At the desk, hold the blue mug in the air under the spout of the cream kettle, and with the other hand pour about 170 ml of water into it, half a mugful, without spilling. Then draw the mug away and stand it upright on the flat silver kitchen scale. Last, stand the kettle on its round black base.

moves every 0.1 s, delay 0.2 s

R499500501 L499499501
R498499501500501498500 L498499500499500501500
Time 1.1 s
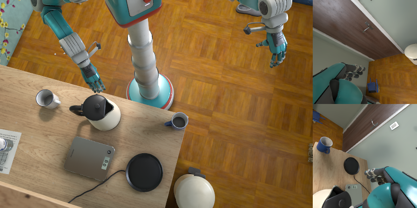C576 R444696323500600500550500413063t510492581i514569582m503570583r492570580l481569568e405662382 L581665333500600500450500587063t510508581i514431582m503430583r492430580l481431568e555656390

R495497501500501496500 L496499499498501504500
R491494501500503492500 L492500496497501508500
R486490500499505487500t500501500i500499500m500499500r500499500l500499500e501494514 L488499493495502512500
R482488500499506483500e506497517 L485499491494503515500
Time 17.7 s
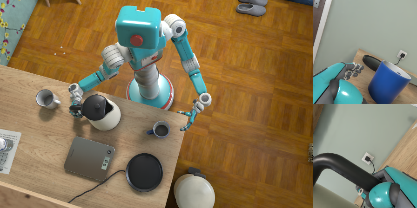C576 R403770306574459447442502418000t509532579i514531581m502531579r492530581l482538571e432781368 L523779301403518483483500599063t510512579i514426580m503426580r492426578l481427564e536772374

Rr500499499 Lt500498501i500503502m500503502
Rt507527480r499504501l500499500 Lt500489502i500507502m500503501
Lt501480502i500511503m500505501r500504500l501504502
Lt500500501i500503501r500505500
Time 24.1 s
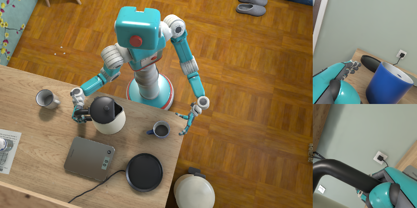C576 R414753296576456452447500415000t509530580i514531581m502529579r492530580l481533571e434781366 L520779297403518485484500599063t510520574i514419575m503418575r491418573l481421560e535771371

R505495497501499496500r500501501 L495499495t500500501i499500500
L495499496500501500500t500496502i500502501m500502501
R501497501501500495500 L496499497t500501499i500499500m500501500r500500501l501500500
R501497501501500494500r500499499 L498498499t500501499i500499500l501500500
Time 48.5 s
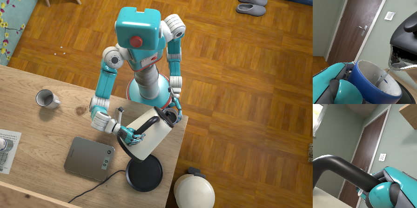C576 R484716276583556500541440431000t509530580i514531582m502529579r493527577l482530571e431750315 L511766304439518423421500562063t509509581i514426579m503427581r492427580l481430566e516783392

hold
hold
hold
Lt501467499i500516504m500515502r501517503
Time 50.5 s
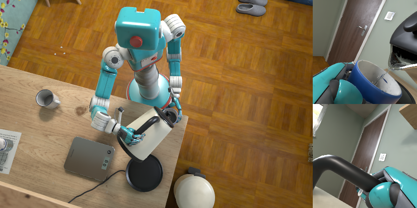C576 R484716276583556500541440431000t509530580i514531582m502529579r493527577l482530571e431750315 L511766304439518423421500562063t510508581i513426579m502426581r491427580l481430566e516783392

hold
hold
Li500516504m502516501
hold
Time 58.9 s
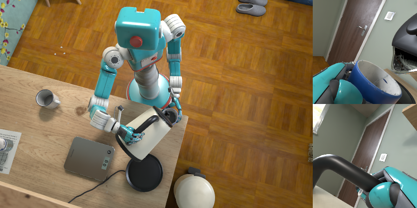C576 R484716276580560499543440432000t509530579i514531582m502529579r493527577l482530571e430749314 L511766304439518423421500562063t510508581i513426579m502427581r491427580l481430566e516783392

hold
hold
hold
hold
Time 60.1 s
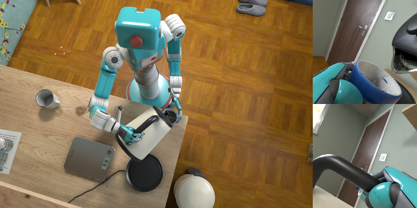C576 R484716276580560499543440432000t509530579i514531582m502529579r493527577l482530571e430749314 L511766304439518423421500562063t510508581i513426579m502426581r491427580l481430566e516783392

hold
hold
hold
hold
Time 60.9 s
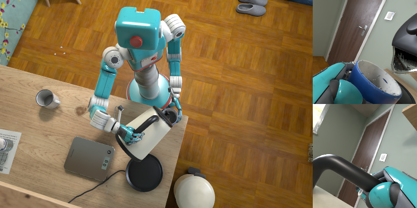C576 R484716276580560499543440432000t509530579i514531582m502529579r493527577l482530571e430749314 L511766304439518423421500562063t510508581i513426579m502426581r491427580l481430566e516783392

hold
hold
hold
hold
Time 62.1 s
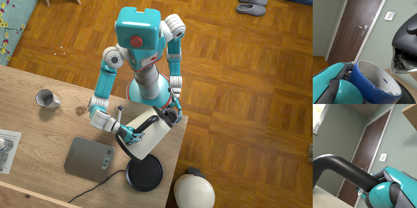C576 R484716276580560499543440432000t509530579i514531582m502529579r493527577l482530571e430749314 L511766304439518423421500562063t510508581i513426579m502426581r491427580l481430566e516783392

hold
Re490494502
R500496503499500501500e479486504
Re472480507
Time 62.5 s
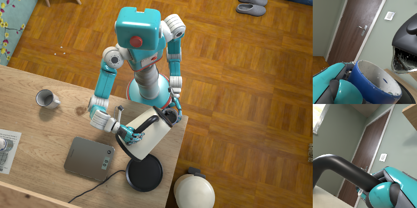C576 R484716276580560499543440432000t509530579i514531582m502529579r493527577l482530571e430749314 L511766304439518423421500562063t510508581i513426579m502426581r491427580l481430566e516783392

Re475479507
Re475475508
Re469467510
R496498502501501501500e479474509
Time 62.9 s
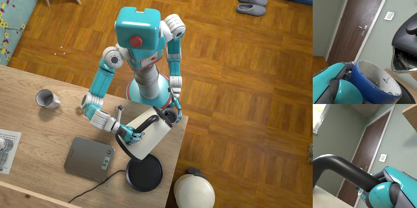C576 R484716277580560499544440433000t509530579i514532582m502529579r493527577l482530571e424746315 L511766304439518423421500562063t510508581i513426579m502426581r491427580l481430566e516783392

R498498502e491483504
R497499500501501499500e494492504
R494502499503502497500e496499503
R491506498505502495500
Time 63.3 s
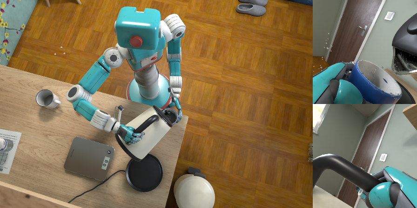C576 R484716276580560499544440432000t509530579i514531582m502529579r493527577l482530571e414734319 L511766304439518423421500562063t510508581i513426579m502426581r491427580l481430566e516783392

R488509496506501493500
R487510495507501492500
R486511495507502491500
R486511496508502491500
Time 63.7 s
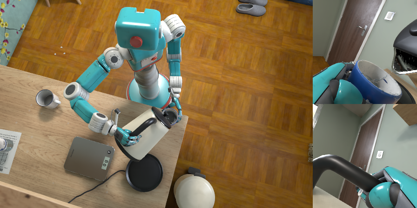C576 R481719274584554500537442428000t509530579i514531582m502529579r493527577l482530571e411734322 L511766304439518423421500562063t510508581i513426579m502426581r491427580l481430566e516783392

R486511496508501491500
R486512496508501490500
R485513495509501488500e504524503
R484513495509501488500
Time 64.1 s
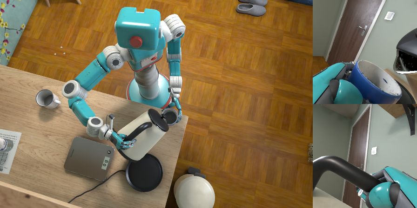C576 R475725271592540504527446420000t509530579i514531582m502529579r493527577l482530571e408736325 L511766304439518423421500562063t510508581i513426579m502426581r491427580l481430566e517783392

R484513496509501488500
R490507499506501492500 Le514499496
Le529497495
R500497503 Le536493494
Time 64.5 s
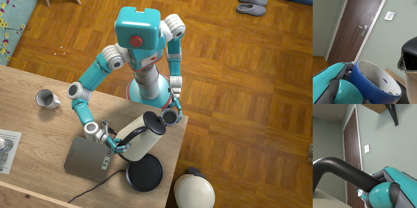C576 R469732267597524506517453414000t509530580i514531582m502529579r493527577l482530571e409745327 L511766304439518423421500562063t510508581i513426579m502426581r491427580l481430566e517783392

Le535490492
Le534487491
Le533484489
Le532482487
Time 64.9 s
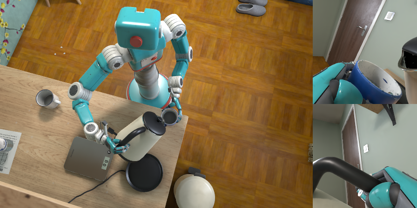C576 R469732267597523506517453413000t509530580i514531582m502529579r493527577l482530571e410747327 L511766304439518423421500562063t510508581i513426579m502426581r491427580l481430566e530781391

R495501502504500496500e506512499 Le523485489
R490508499507501491500e510521501
R486512497509502488500e511522504
R486513498510503487500e508517505 L500499501499499501500
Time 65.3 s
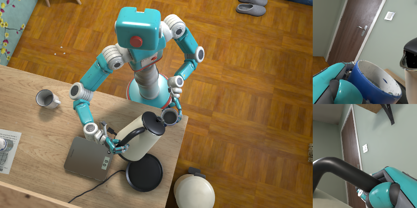C576 R467733267598519507515455412000t509530580i514531582m502529579r493527577l482530571e410748328 L511766304439518423421500562063t510508581i513426579m502426581r491427580l481430566e542774388

R487512500509504486500e505515507 L502499501499497501500
R489511502509505486500e504515508 L503499501499496500500
R490511504508506486500e505516511 L504499501499495500500
R490510506508507486500e506517513 L504500500499494501500
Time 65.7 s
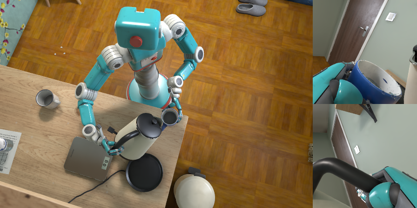C576 R461739265600501503503464407000t509530580i514531582m502529579r493527577l482530571e413757331 L511766304441517421420500560063t510508581i513426579m502426581r491427580l481430566e542775388

R490510506508507486500e507517514 L505501500498494501500
R490510506508507486500e507517514 L505500500498494501500
R491510506508508485500e508516514 L505500500498494501500
R491510506508508485500e510515514 L505500499499493501500
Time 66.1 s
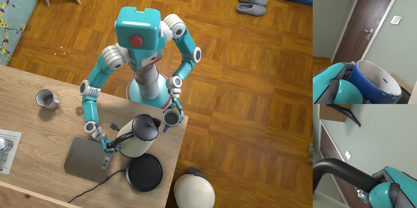C576 R457743266599485494490473404000t509530580i514531582m502529579r493527577l481530571e415764337 L513767303447515417416500554063t510508581i513426579m502426581r491427580l481430566e539776388

R491510507508507485500e511514514 L505500499499493501500
R491510507508507485500e512514513 L503501500498493501500
R492510507508508485500e512513513 L502502500498493501500
R492509506508508485500e513512513 L501502500499493501500
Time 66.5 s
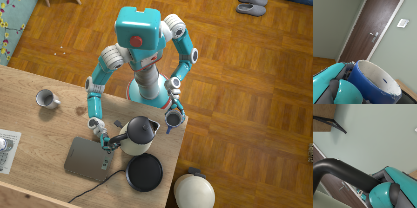C576 R452749268592467479473487404000t509530580i514531582m502529579r493527577l481530571e418771344 L516767302456513411410500544063t510508581i513426579m502426581r491427580l481430566e535778388

R493509508507509486500e514512514 L499503500500492500500
R493508512505510488500e516511517 L498504499500492500500
R494507516504511491500e518511520 L497505499500492500500
R495505518502512493500e521511522 L497505500499492500500i499516504m502516501
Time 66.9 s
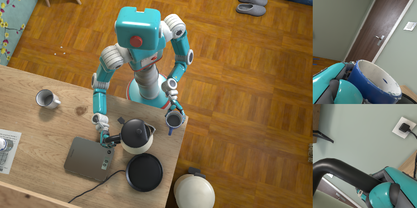C576 R449754270583455466462500407000t509530580i514531581m502529579r493527577l481530571e423776351 L516769302465511407406500535063t510508581i513426579m502426581r491427580l481430566e530780388

R496505520501514494500e523510523 L497505500500492500500
R496504522501514496500e526509523 L496504499500492500500
R497504520501513497500e526507520 L496503500500493500500
R498502516500511496500e524504515 L497502500499494500500
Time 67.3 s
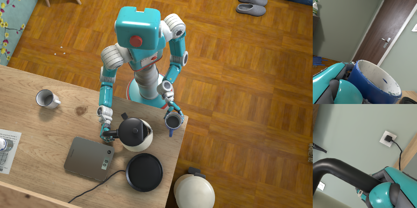C576 R445758277571451449444505417000t509530580i514531581m502529579r493527577l481530571e431781361 L515772300478512403403500522063t510508581i512426579m502427581r491427580l481430566e523781387

R499500512500508496500e518502510 L498501501499496500500
R500499508500505496500e512501505 L499501501500498500500
R500499505e507501501 L500500501500499500500
Re504501499
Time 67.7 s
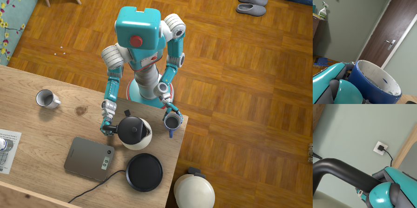C576 R443760283563451439432505427000t509530580i514531581m502529579r493527577l481530571e440782370 L514773300485511402401500515063t510509581i512426579m502427581r491427580l481430566e518781385

R501497501
hold
hold
hold
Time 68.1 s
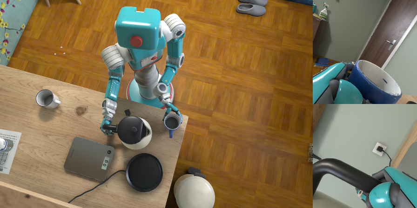C576 R443760284562451438432505427000t509530580i514531581m502529579r493527577l481530571e441782371 L514773300486511402401500514063t510509581i512426579m502427581r491427580l481430566e518781385

hold
L501499501
hold
hold
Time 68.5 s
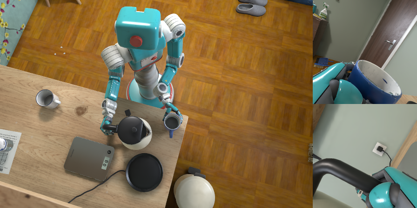C576 R443760284562451439432505427000t509530580i514531581m502529579r493527577l481530571e441782371 L514774300486511402401500514063t510509581i512426579m502427581r491427580l481430566e518781385

hold
R501498501e502500498 L500499502
R501500501e503501498 L500500502i501516504m501515501
R500504502499500496500e506501497 L500502502
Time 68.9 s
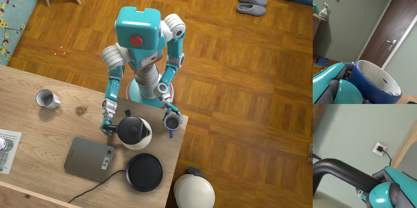C576 R443760284562451439432505427000t509530580i514531581m502529579r493527577l481530571e441782371 L514774300486511402401500514063t510509581i512426579m502427581r491427580l481430566e518781385

R499506502498500495500e507502496 L500503502499500500500
R500507502497500495500e507501496 L500504502
R500508502497500495500e507501495 L500504502
R500508502498500495500e506501495 L500503502
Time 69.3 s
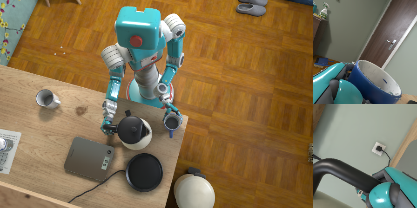C576 R443763284562450439432504427000t509530580i514531581m502529579r493527577l481530571e443782371 L514775300486511402401500514063t510509581i513426579m502427581r491427580l481430566e518781385

R500507501498500495500e505501495 L501502501499500500500
R500505501e503501495 L501502501
R500504501e502501496 L500502502
R501496500500500500500 L500497502
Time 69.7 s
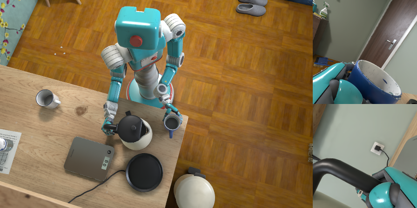C576 R443767284560446441432503427000t509530580i514531581m502529579r493527577l481530571e444783370 L514777300486510402401500514063t510509581i513426579m502427581r491427580l481430566e518781385

L500496501
hold
hold
hold
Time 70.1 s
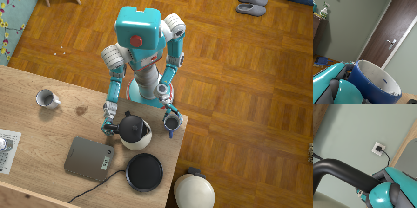C576 R443767284562448441432501427000t509530580i514531581m502529579r493527577l481530571e443783370 L514777300486510402401500514063t510509581i513426579m502427581r491427580l481430566e518781385

R501497501501500497500
R500498501502499498500 L501499502
R501499501502499498500 L501500502
R501500501503498499500 L501501502
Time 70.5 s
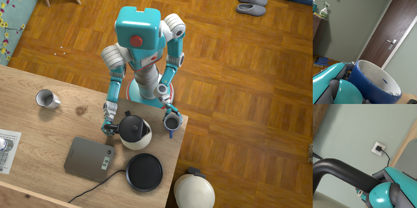C576 R443767284563449441432501427000t509530580i514531581m502529579r493527577l481530571e443783370 L514777300486510402401500514063t510509581i513426579m502427581r491427580l481430566e518781385

R501500501503498499500 L501501502
R501500500503498499500 L500500502
R501501500504498500500
R501501500504498500500
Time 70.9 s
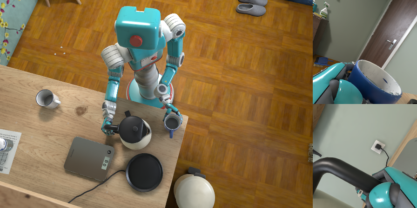C576 R443768284566453441434502425000t509530580i514530581m502529579r493527577l481530571e441782371 L514778300486510401401501514063t510509581i513426579m502427581r491428580l481430566e518782386

R501500500503499500500
R501500500502499500500 Lt498466499r501516503
Ri499485490l502498499
R501501501501500498500t507521488i499488493m501498499l501499499 L501500501t498474501i500512503m501511501r501511503
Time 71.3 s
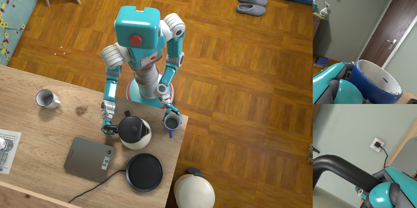C576 R443769284568457441435503424000t509531579i514530581m502529579r493527577l481530571e438782371 L514778300486510402401501514063t511509581i513426579m502427581r491428580l481430566e518781386

R501501501t503507497i500496498m500499500l500499500 Lt499491502i500504502m500504501r500504501
Rt500499500i500502500m500501500r500501500l499501500 Lt500501500i500499500m500499500r500499499l500499499
Rt500497500i500504500m499503500r500503500l499503500 Lt500503499i500497498m500497498r500497498l500497498
Rt500496500i499505500m499506500r499506500l500503500 Lt500503498i500495496m500495496r500496497l500495496
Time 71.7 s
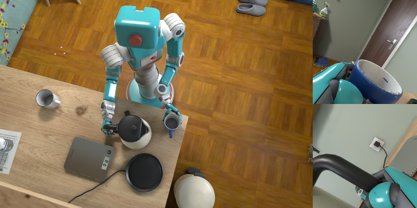C576 R443770284568456441436503423000t509529580i515530581m503529579r493527577l481531571e438782371 L514778300486510402401501514063t511510580i513425579m502426581r492427580l481430566e518781386

Rt500480502i501517502m498517503r498521503l501522501 Lt500508495i500489492m500490493r500493495l499492494
Rt501467501i501522502m499526503r498530503l503533498 Lt503510492i500494496m500494497r500493495l500495496
Rt501474501i500522501m500521503l503527498 Lt499507495i500499500l500497497
Rt501489500i499514500m502515501r501514500l502510498 Lt498502498l500499499
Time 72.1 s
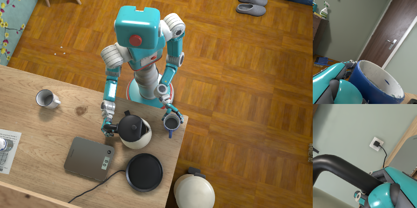C576 R443770284568456441436504423014t509518581i514542583m501540581r491540580l479544573e438782371 L514778300486510401401501514063t511517577i513417574m502419576r492422576l481423561e518781386

Rr501506500 Lm500501500
Rt500503501l500499501 Lt499499501
Rt500502500
Rm500501500
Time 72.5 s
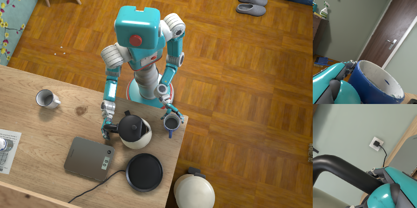C576 R443770284568456441436505423050t510500582i514560583m502560583r491560581l482561571e438782371 L514778300486510401401500514063t510521574i513418575m502418576r491418573l481421559e518781386

hold
hold
hold
hold
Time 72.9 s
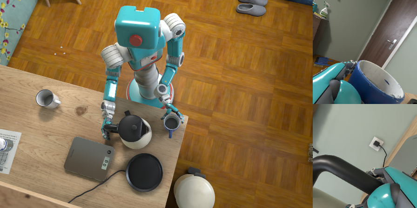C576 R443770284568456441436505423049t510501582i514560583m503561583r492561581l482562571e438782371 L514778300486510401401500514063t510520575i513418575m502419576r491418573l481421559e518781386

hold
hold
hold
hold
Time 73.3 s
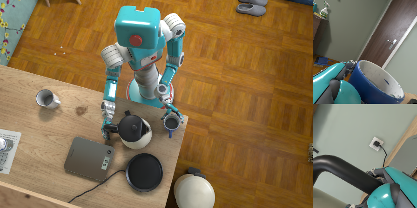C576 R443770284568456441436505423049t510501582i514560583m503561583r492561581l482562571e438782371 L514778300486510401401500514063t510520575i513418575m502419576r491418573l481421559e518781386

hold
hold
hold
hold
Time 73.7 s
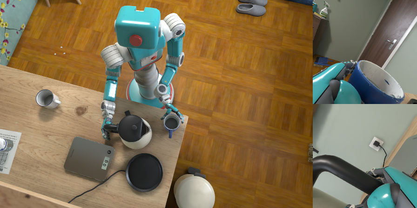C576 R443770284568456441436505423049t510501582i514560583m503561583r492561581l482562571e438782371 L514778300486510401401500514063t510520575i513418575m502419576r491418573l481421559e518781386

R498498503e503500500 L501499505
R495497506e502500503 L502498510
R491495511e498499507 L503497517
R486494514e494497510 L503496523
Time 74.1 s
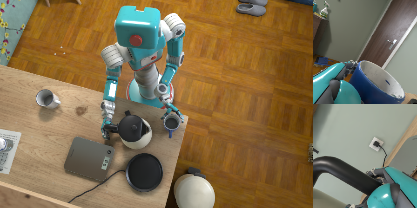C576 R442770284568456441436505423049t510501582i514560583m503561583r492561581l482562571e438782371 L514778300486510401401500514063t510520575i513418575m502419576r491418573l481421559e518782386

R484493515500498500500e491495510 L505495526
R483492514500496501500e487494508 L509495528500501500500
R484491511500493502500 L516494528500503500500
R484490507500490503500 L523492527501505500500
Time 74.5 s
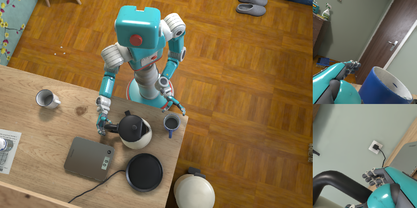C576 R437768289568456441437505423049t510501582i514560583m503561583r492561581l482562571e436780375 L515777309486510402401500514063t510520575i513418575m502419576r491418573l481421559e520783394

R485489504499486503500 L531490526501507500500
R486488502499484503500 L537488525501508500500
R488488502500484503500e476490489 L540488525502509499500
R490490502500486503500e484493489 L540487525502510499500e535469535
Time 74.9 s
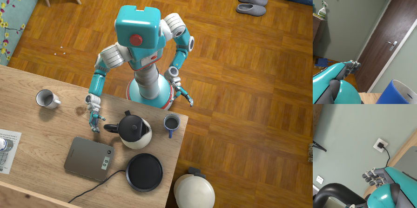C576 R430763292579459455451502413049t510501582i514560583m503561583r492561581l482562571e426776376 L526773322477511403403500523063t510520575i513418575m502419576r491418573l481421559e531780406

R493493501500490502500e491496491 L541487526502510499500e524468536
R495495501500494502500e495498493 L541487526501510499500e518465534
Re498500497 L539487524501509500500e515465529
L537488523501508500500e510468523
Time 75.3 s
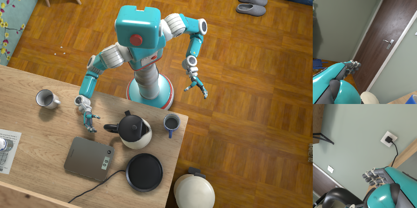C576 R426760293587462469467501406049t510501582i514560583m503561583r492561581l482562571e418773371 L541769331465514407406500535063t510520575i513418575m502419576r491418573l481421559e546767421

L532489519501507499500e506474517
L525491515501506499500
L517493511500504499500
L510495507500502500500
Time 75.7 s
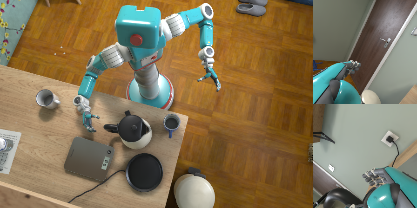C576 R426759293588463471469500405049t510501582i514560583m503561583r492561581l482562571e417773371 L557764341453517413412500548063t510520575i513418575m502419576r491418573l481421559e551754432

hold
L501499502
hold
hold
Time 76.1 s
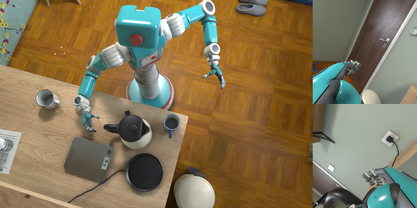C576 R426759293588463471468500405049t510501582i514560583m503561583r492561581l482562571e417773371 L561762343450517415414500551063t510520575i513418575m502419576r491418573l481421559e552749433

hold
hold
R499500500 L499500500
hold
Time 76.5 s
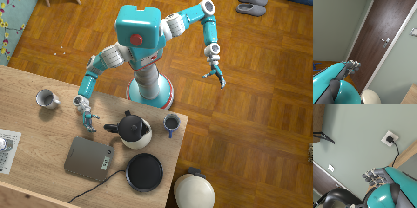C576 R426759293588463471468500405049t510501582i514560583m503561583r492561581l482562571e417773371 L561762344450517415414500550063t510520575i513418575m502419576r491418573l481421559e552749434

R499500500
L499500501
hold
hold
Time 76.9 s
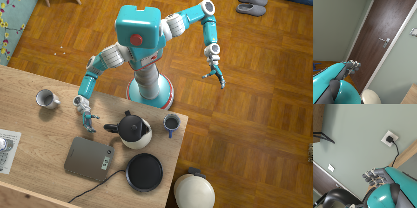C576 R426760293588463471468500405049t510501582i514560583m503561583r492561581l482562571e417773370 L561762343450517415414500550063t510520575i513418575m502419576r491418573l481421559e552749433

Rt500499500i500502499
Rt500493500i500509498m500505499r500502499
Rt500483496i500518493m500514496r500510497l499505498
Rt500479491i500522490m500519493r500516495l499510495
